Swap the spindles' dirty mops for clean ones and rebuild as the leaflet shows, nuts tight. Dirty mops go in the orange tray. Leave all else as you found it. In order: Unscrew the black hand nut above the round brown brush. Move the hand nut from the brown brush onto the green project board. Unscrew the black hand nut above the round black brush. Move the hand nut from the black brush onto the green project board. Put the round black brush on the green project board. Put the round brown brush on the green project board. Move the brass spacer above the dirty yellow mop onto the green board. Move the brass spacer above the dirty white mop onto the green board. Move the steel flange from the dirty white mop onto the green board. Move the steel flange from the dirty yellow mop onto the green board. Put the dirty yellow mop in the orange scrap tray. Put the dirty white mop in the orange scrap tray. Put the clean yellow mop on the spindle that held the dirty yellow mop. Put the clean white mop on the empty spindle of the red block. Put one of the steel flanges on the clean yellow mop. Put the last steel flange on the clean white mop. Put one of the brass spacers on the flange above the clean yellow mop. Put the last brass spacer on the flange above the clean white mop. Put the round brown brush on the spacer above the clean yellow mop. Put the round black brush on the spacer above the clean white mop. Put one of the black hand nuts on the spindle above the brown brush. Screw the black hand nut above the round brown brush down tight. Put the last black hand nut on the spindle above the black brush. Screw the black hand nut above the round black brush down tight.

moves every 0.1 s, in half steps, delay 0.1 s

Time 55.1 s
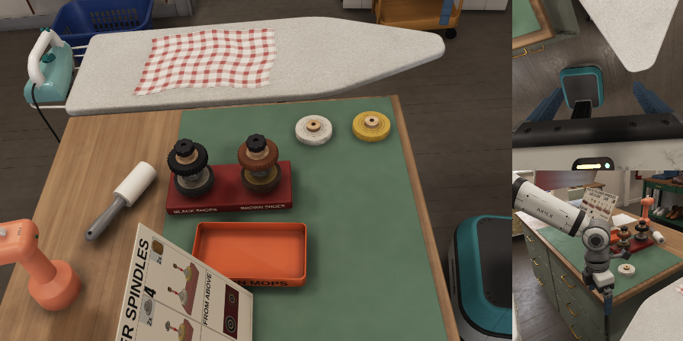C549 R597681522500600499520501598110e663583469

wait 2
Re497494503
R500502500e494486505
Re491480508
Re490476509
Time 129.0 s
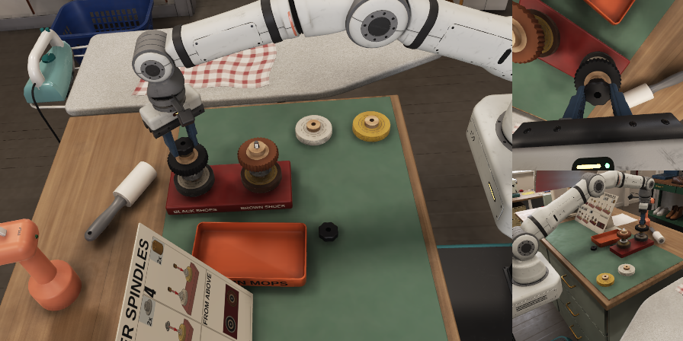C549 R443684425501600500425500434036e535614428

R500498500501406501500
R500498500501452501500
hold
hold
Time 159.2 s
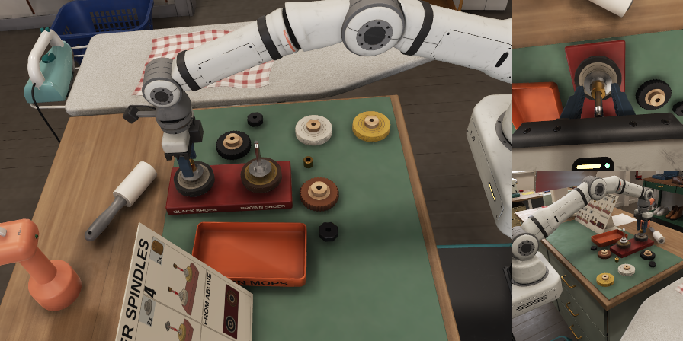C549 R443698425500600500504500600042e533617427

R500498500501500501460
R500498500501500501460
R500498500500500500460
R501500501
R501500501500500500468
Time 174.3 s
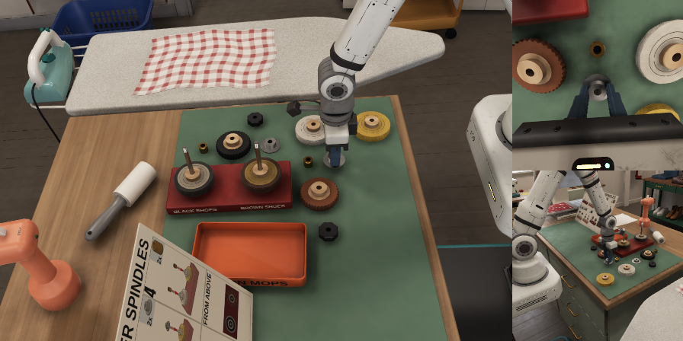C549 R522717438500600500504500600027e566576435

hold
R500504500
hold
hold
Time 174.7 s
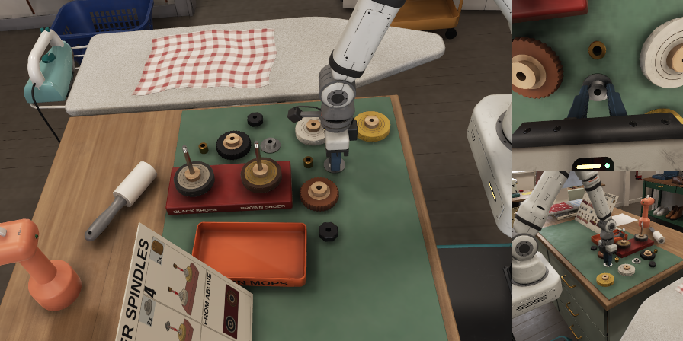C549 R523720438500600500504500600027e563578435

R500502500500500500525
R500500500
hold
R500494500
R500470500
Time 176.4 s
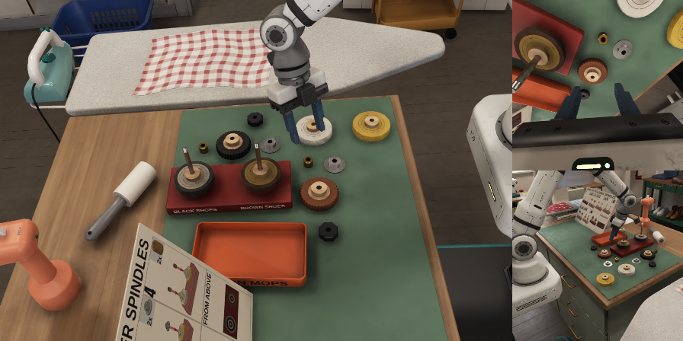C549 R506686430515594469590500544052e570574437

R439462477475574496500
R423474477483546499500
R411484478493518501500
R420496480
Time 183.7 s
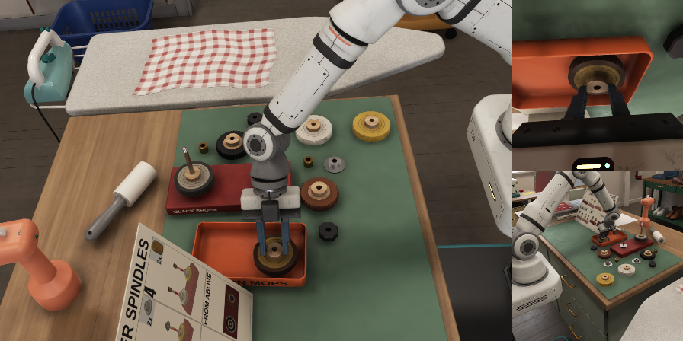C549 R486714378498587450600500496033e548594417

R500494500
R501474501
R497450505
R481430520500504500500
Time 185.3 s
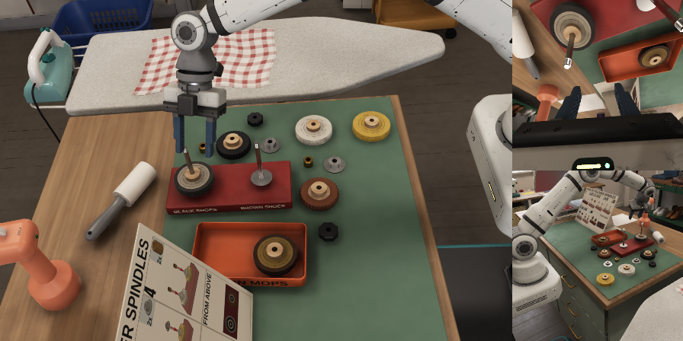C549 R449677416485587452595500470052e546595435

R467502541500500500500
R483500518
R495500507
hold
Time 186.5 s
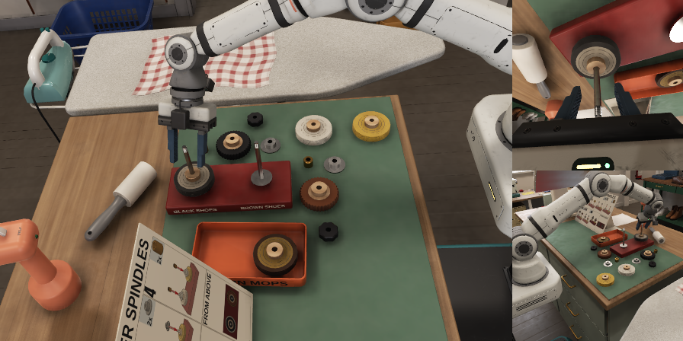C549 R442696423485587452595500470052e537610441

R501542501
R503518500
hold
R500498500
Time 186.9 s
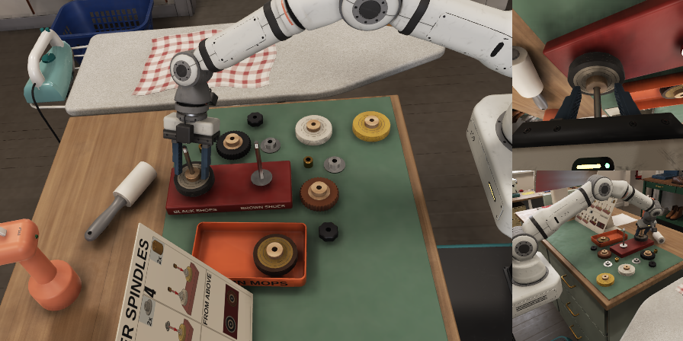C549 R443704423485587452595500470052e535614441

hold
R500500500500500500460
R500500500500500500460
R500498500500500500460
R500498500
R501498499500500500460
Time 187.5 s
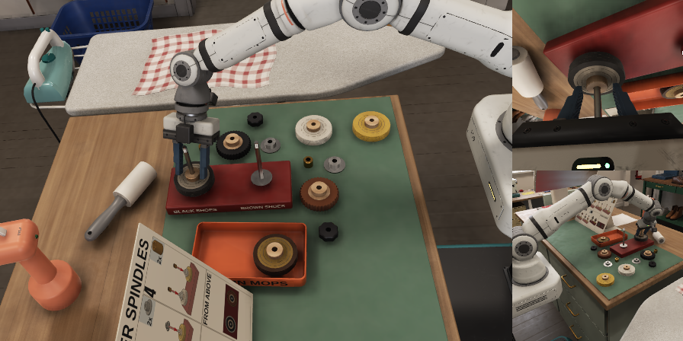C549 R442704423485587453595500470042e535615441

R501500499500500500467
hold
hold
R500496500
R500474500
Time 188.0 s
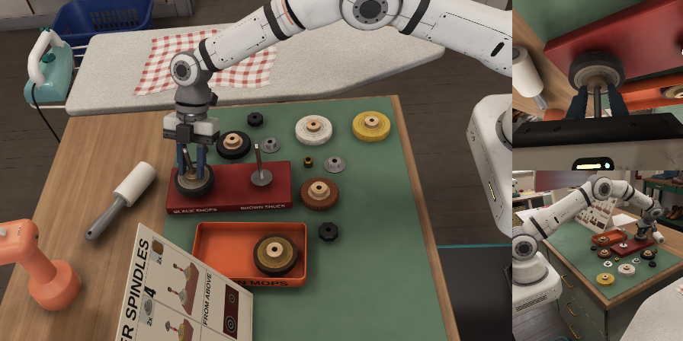C549 R442704423485587453595500470031e535614441

R500446500
R501418501
R503402500
R500394500
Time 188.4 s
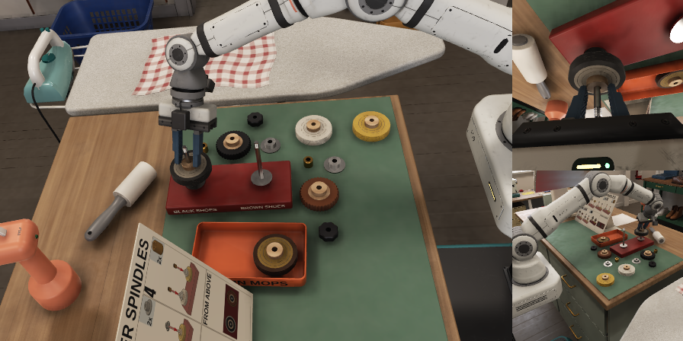C549 R442691423485587453595500470031e537610440

R501396499
R505412488
R511432474
R521464443
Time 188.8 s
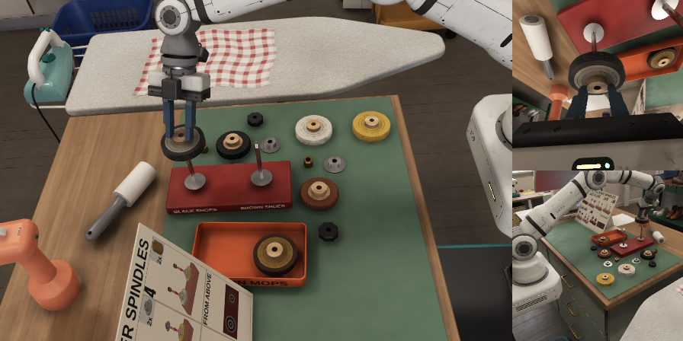C549 R443672422485587453595500470031e542602440

R531490418
R538510401
R539522400
R537544410
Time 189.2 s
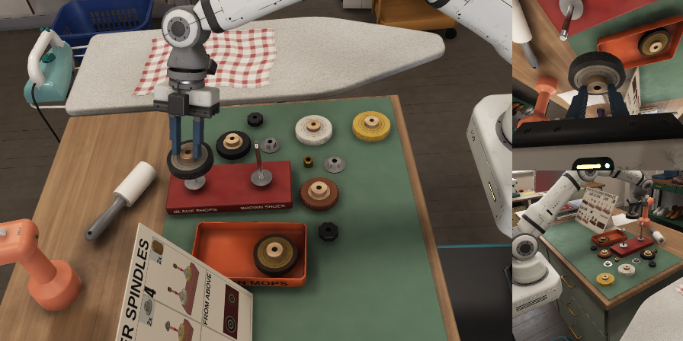C549 R449670405485587453595500470031e547594432

R533562420
R529578431
R527586438
R524588443
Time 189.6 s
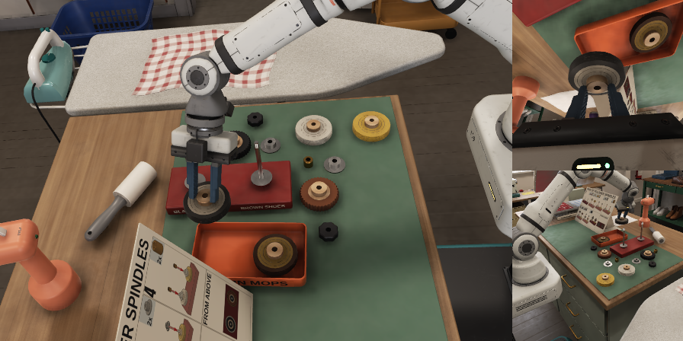C549 R456684388485587453595500470031e548592424

R523584450
R514570468
R506548486
R503524497
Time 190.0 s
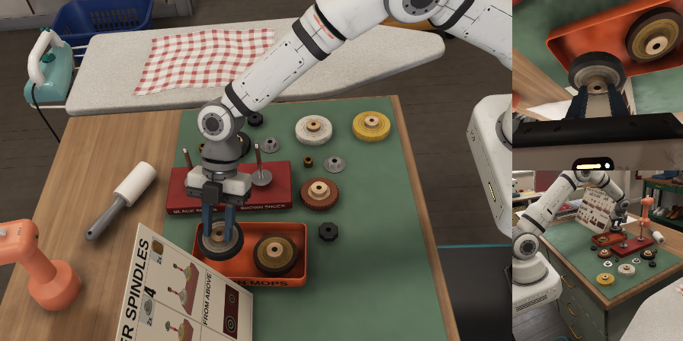C549 R460701380485587453595500470031e545597418

hold
hold
hold
R499518501
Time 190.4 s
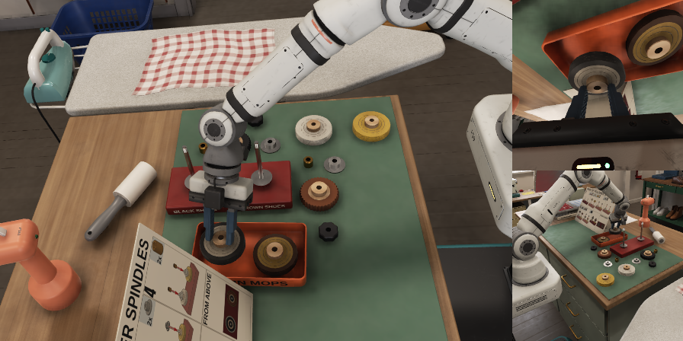C549 R460702379485587453595500470031e544599418

R499538501
R499546501
R500540500
R501534501499500501500
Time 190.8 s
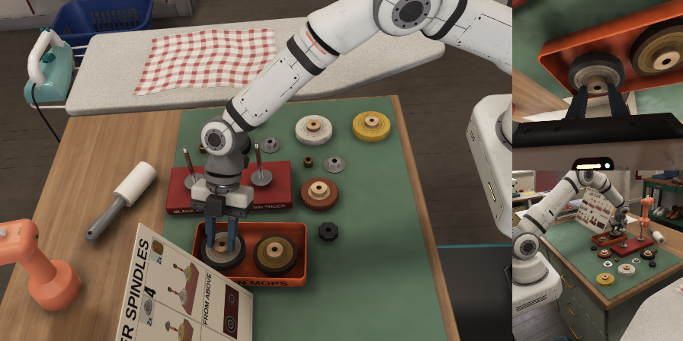C549 R460710380485587453595500470031e542602418

R501526501
R500514500
hold
hold
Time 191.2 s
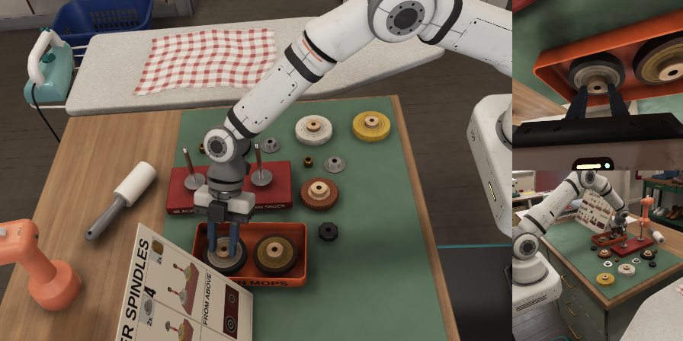C549 R460714380485586452595500470031e540605418

R501502499500500500521
R501500499
hold
R500496500
R501474501
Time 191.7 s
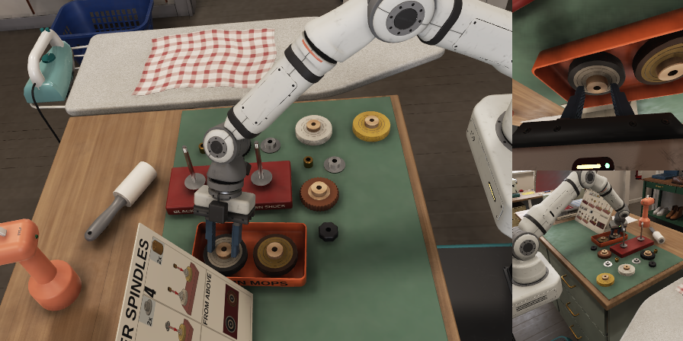C549 R460714380485586452595500470044e540605418

R505448506
R523430522500498500500
R543424542500496500500
R559430557500494500500
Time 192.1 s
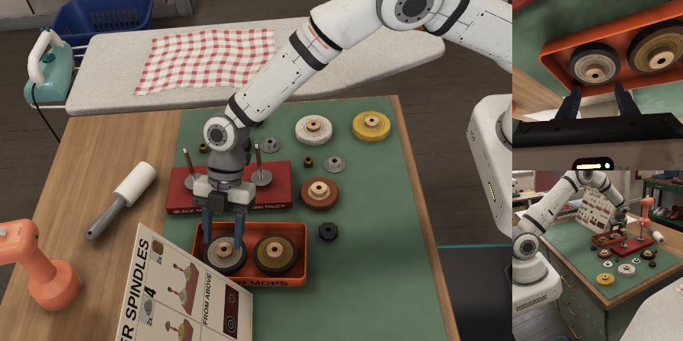C549 R462705381485586452596500471052e544599419

R570440563501494499500
R573452569501494499500
R575460572501492499500
R579474576499492499500
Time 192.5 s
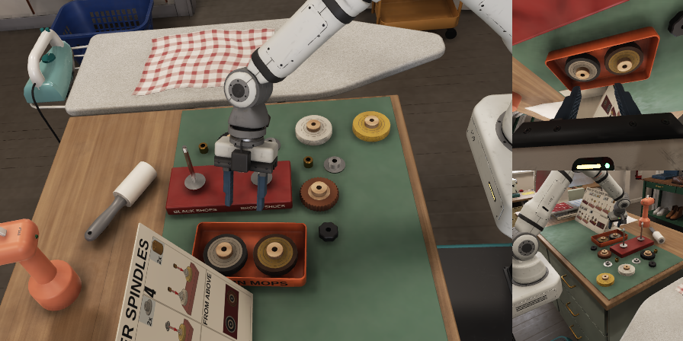C549 R475692394486587452597501474052e556584426

R582488577499492499500
R582502577501492499500
R582512577501492499500
R582518577500492497500
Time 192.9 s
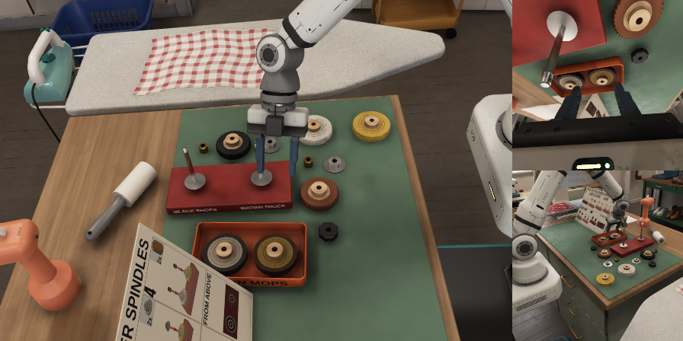C549 R492689410489586451598501479052e567576434

R581520578500494497500
R579522576501494499500
R581522575500492500500
R582522577500492500500
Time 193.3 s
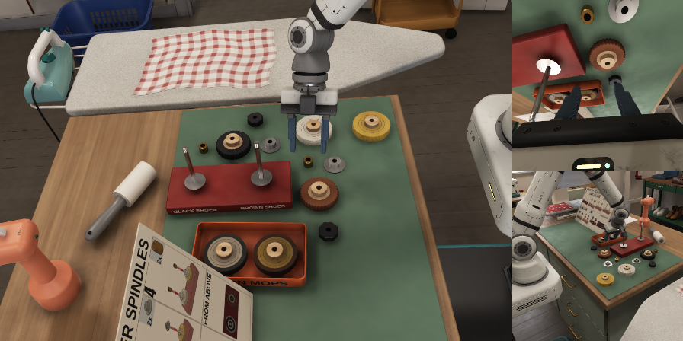C549 R509693426492586450599500484052e573572441

R581522578501492499500
R581522578501492499500
R579522576501494499500
R581522578501494499500
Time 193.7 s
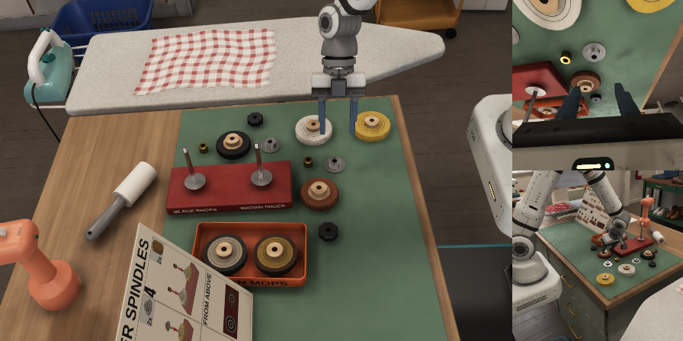C549 R526697441494586450599501489052e578571450

R579522576501492499500
R575526572501492499500
R566530562501494499500
R543536542
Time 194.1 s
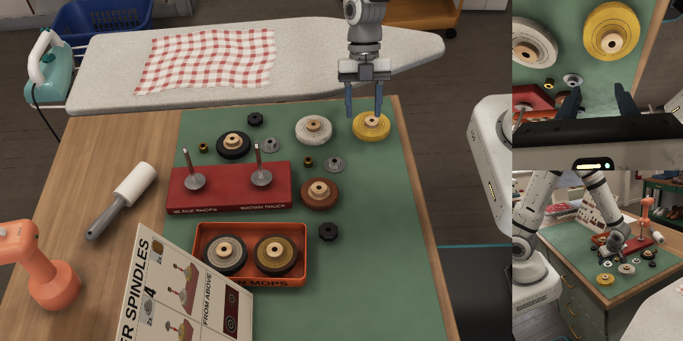C549 R542702457496586450600501494052e583571459

R522538521
R505526506
hold
hold
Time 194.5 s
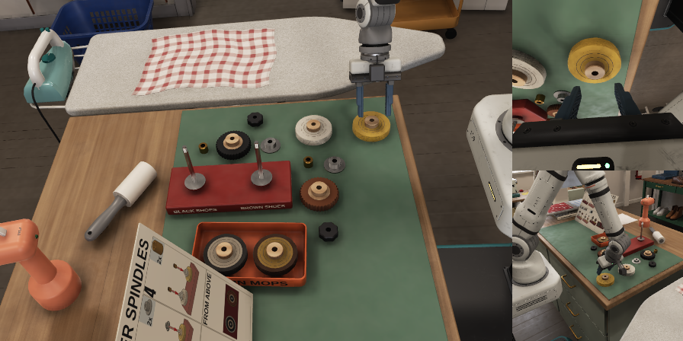C549 R548708462497587450600500495052e582574465

hold
R497514505
R497528508499498499500
R498532507
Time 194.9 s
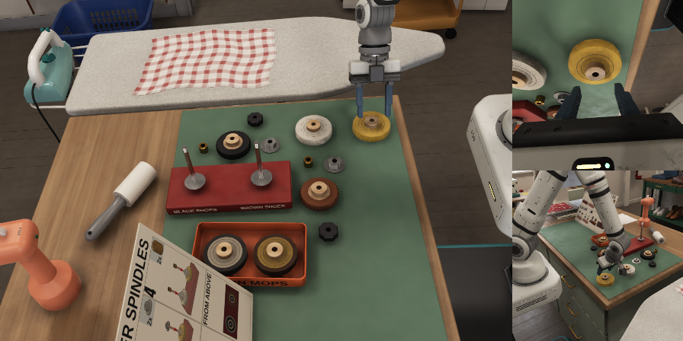C549 R548709463497587450600500495052e581575466

R498526504500500500500
R500514500
hold
hold
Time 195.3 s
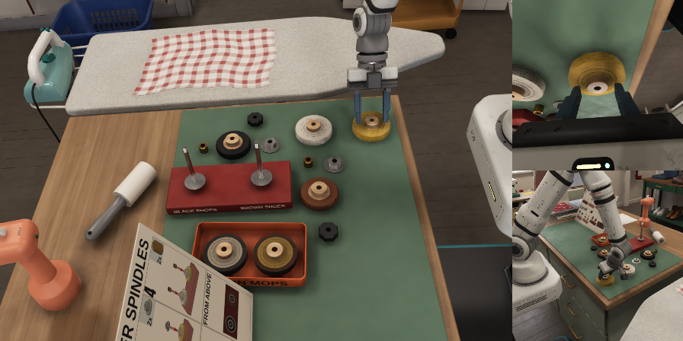C549 R547715463498587450600500496052e577579469

R500500500
R500500500500500500460
R500500500500500500460
R500500500500500500460
R500500500500500500460
R501500501500500500460
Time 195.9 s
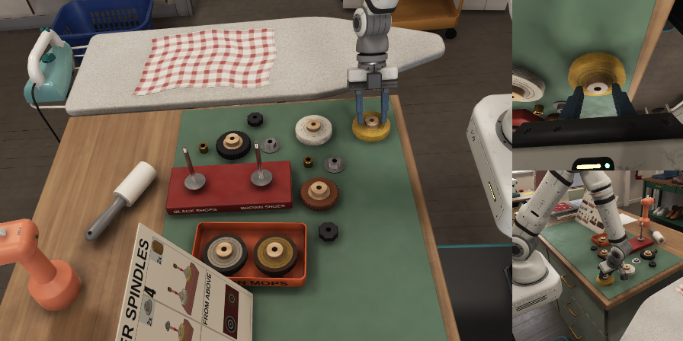C549 R547715463498587450600500496040e577579469

hold
R500496500
R500474500
R499448499
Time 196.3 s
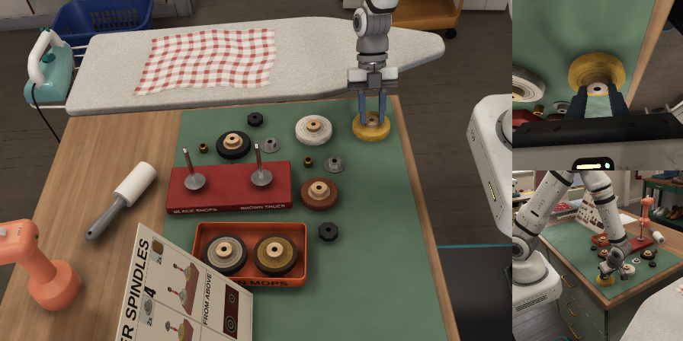C549 R547715464498587450600500496033e577579469

R492424494
R478412485
R452420471
R432434457
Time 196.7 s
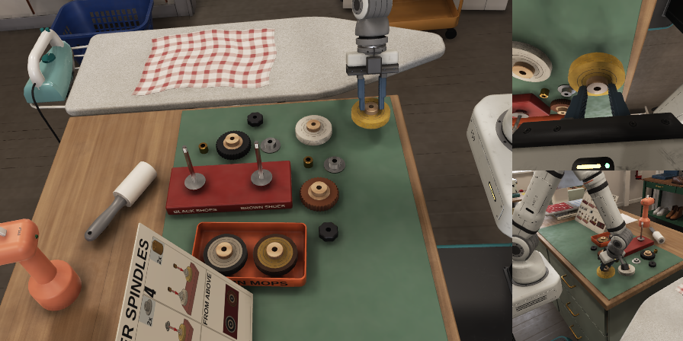C549 R545701462498587450600500496033e585571461

R421444450
R418446450
R419448449
R416448449
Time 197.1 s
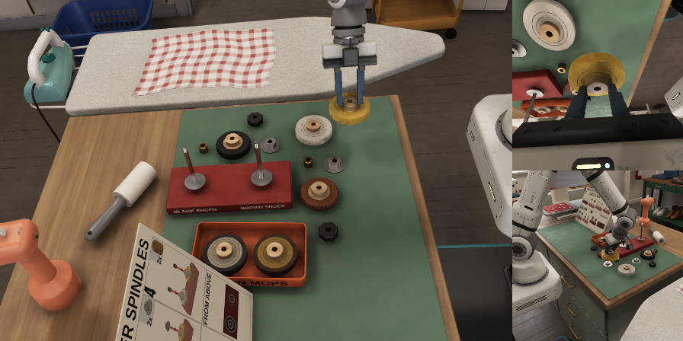C549 R530688453499587450600499496033e585568452

R416448449
R418448450
R416454449
R414462446
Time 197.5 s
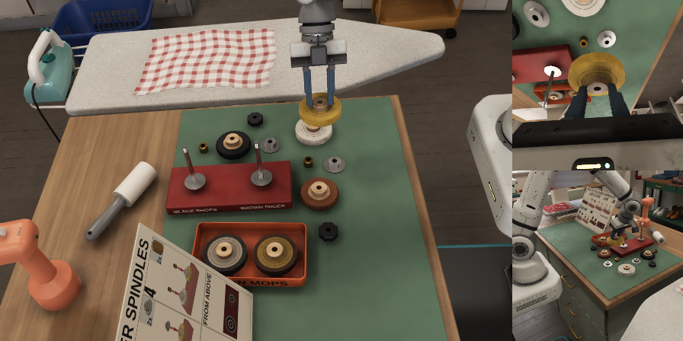C549 R513677442499587450600499496033e581568446

R410474444
R410486444
R409496447
R416502452
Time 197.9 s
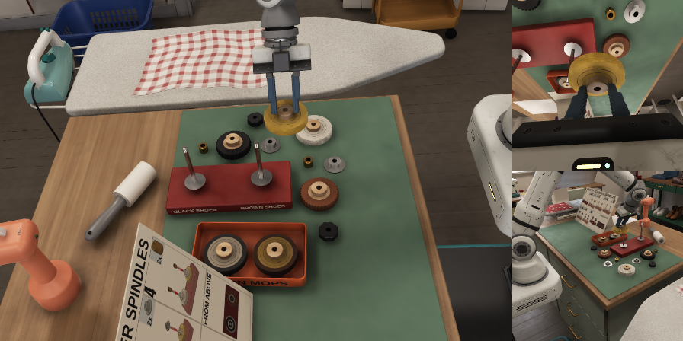C549 R494671431499587450600499496033e572573442

R440508463
R464512478
hold
R497502500
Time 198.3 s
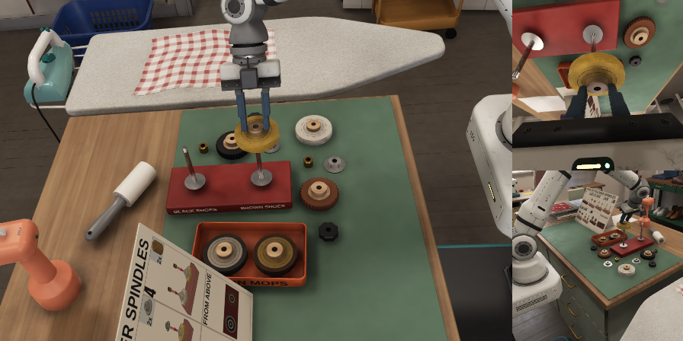C549 R481673423499587450600499496033e563579439

hold
hold
R500510500
R500524500
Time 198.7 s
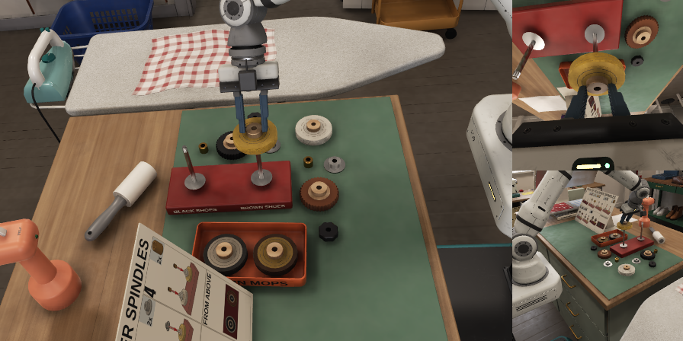C549 R480673423498586450600500496033e563579439

R500546500
R501566501
R501584501
R500590500
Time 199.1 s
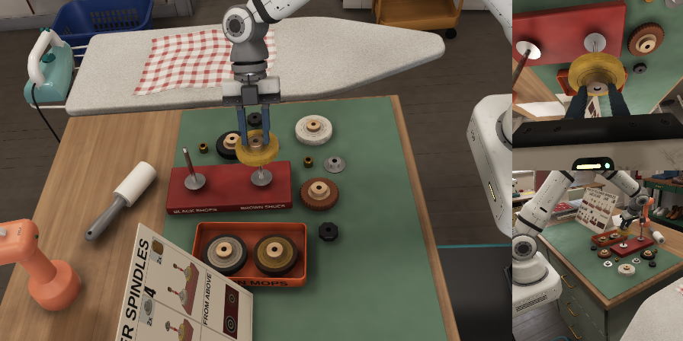C549 R480684423498586450600500496033e559582440

R500586500
R500576500
R501556501
R501536501
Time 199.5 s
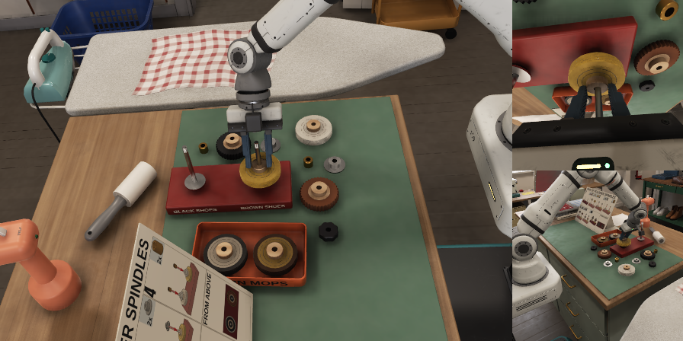C549 R480702423498586450600499496033e552590441

R500516500
hold
hold
R500504500501500501519
R500500500
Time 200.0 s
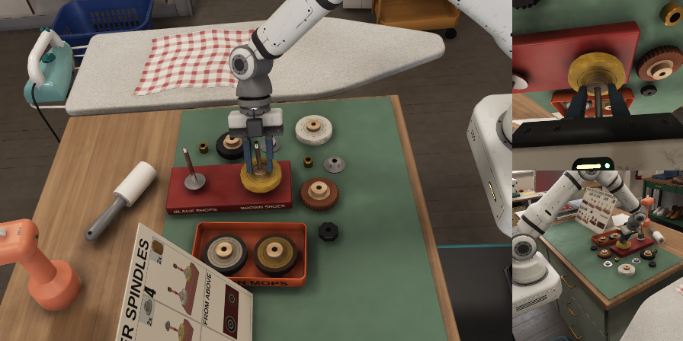C549 R480704423498586450600500496033e550592441

hold
R500494500
R500470500
R500440500
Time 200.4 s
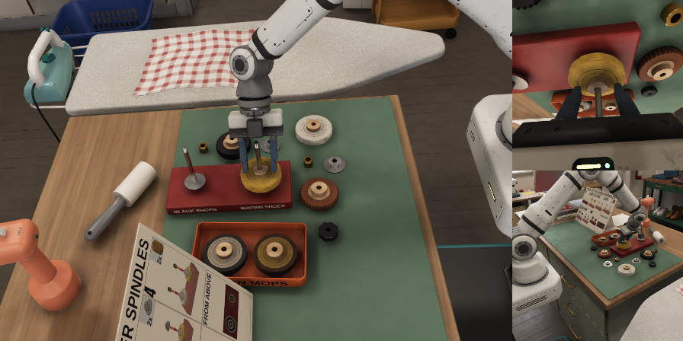C549 R480704423498587450600500496052e550591441

R501410501
R503394500
R503398503
R508420509
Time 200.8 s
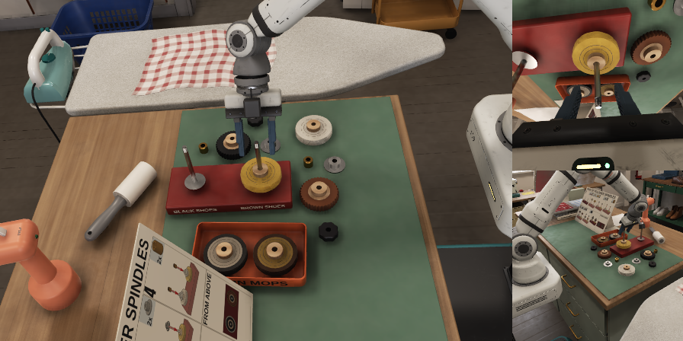C549 R480687423497587450600500496052e557584440

R524466530499506499500
R538508552500510500500
R554538569500514500500
R561552577500514500500
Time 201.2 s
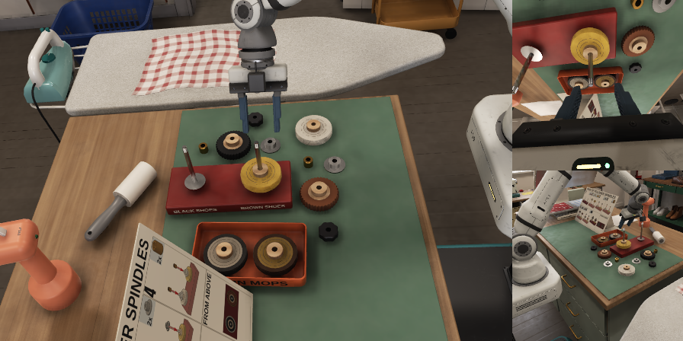C549 R485679429496587450600500492052e564578442

R564556580500514500500
R562556581500514500500
R564554583501514499500
R564556583501514499500
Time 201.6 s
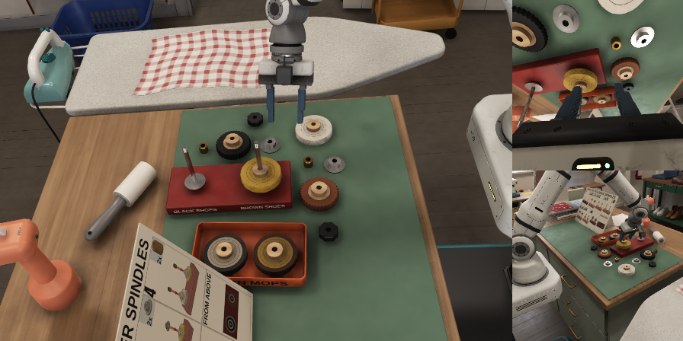C549 R498690445490586451598501482052e568577450

R561558577500514500500
R554560569500514500500
R536556546
R517546522501504499500
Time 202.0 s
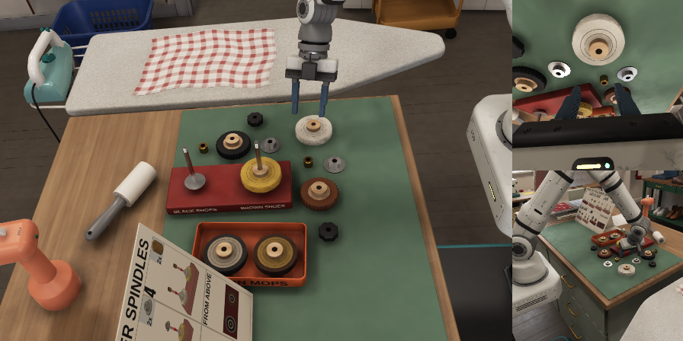C549 R510702461485586452596501471052e570579461

R505526506
R501510501
hold
hold
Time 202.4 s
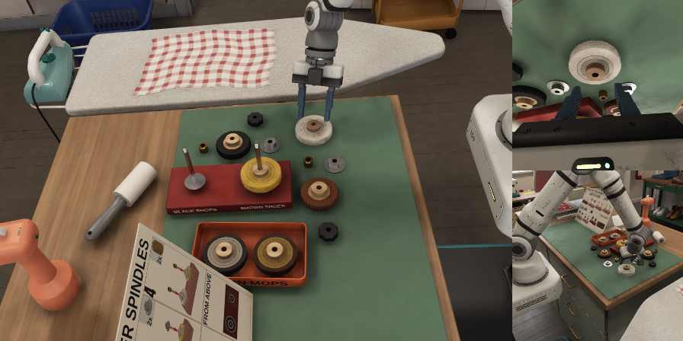C549 R513708464485587452595500470052e568582464

hold
hold
R499514501
R496528501
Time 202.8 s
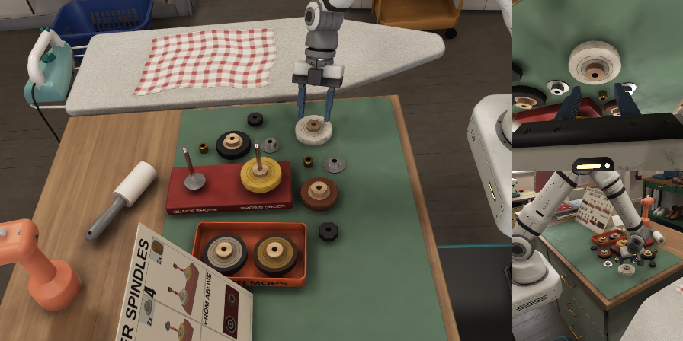C549 R513708464485587453595500470052e568582464

R496534501
R499526501
R501514501
R500504500
